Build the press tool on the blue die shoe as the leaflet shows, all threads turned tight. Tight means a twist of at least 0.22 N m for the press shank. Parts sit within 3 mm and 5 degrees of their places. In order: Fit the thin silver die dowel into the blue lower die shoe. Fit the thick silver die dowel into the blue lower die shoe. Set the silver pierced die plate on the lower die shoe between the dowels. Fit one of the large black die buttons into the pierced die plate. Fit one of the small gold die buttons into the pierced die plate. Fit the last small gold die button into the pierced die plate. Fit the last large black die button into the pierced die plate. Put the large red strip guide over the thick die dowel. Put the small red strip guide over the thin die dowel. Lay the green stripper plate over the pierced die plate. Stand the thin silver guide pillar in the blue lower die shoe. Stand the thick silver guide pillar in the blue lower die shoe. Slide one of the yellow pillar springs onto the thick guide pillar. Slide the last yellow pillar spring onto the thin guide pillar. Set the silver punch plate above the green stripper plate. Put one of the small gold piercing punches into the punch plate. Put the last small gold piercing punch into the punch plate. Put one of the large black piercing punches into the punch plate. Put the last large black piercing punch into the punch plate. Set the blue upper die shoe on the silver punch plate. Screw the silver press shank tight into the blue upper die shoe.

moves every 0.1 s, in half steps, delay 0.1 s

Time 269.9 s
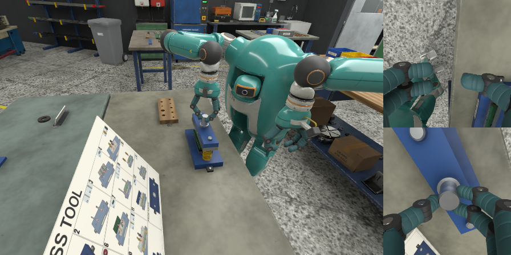C535 R513600409498600499590501456015t500484645i512519646m488513646e477548474 L567598360500600500402500483030t500524630i512477631m488477631e642538353

R504498509498608499500e500488504
R505498507498608499500e501488503
R506498506498608499500e501488503
R506498506498608499500e502486501
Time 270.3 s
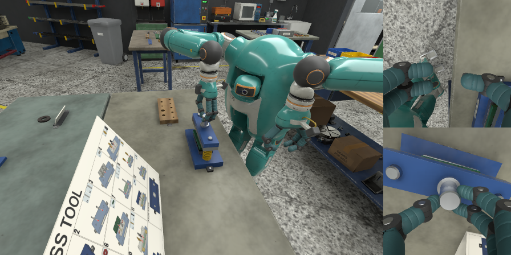C535 R513600410498600499531499405015t500485644i512519646m488513646e477545475 L567598360500600500402500483030t500524630i512477631m488477631e642538353

R507498504498608499500e502486501
R506498501499608497500e504486500
R507498500498608499500
R507498500498606499500
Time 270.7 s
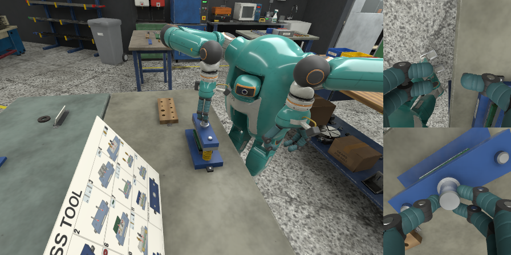C535 R513600410498600499453498412015t500485644i512519646m488513646e477542475 L567598360500600500402500483030t500524630i512477631m488477631e642537353

R508498498498606499500
R506498497498608499500e506482497
R507498495498608499500
R506496494498608499500
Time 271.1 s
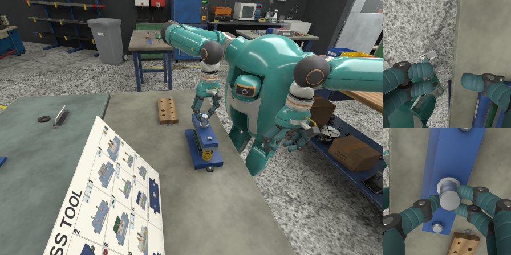C535 R514601410498600500404498472015t500485644i512519646m488513646e478540475 L567598360500600500402500483030t500524630i512477631m488477631e642538353

R506496494498610499500e505480499
R503498495497606501500e507478500
R503496495497588501500
R500496496497564501500t500516493i500485495m500491497
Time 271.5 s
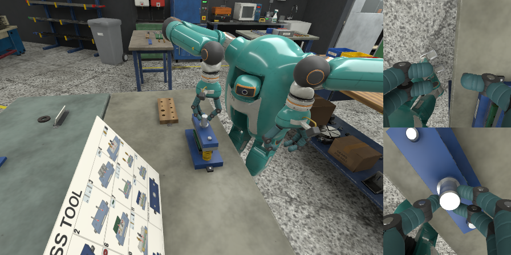C535 R515601409498600500411498545015t500485644i512520647m488513646e480536474 L567598360500600500402500483030t500524630i512477631m488477631e642538353

R499498497498534499500t500505498i500495499m500497499
R499500497498506499500t500499500i500501500m500501500
R501500498500476500500t500498500i500502500m500502500
R500500500500448500500t500497500i500503500m500503500
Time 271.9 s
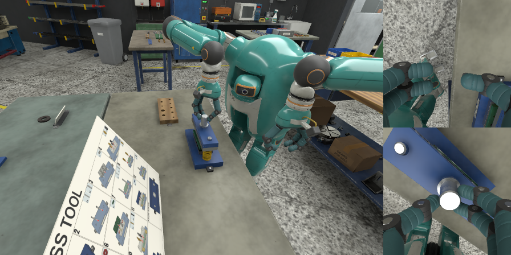C535 R515600409498600499414499552019t500483645i512522647m488515646e480536475 L567598360500600500402500483030t500524630i512477631m488477631e642538353

R500502500502420501500t500497500
R499502502502402501500m500502500e496510500
R501500503503394499500i500499499m500501499
R501500503503394499500
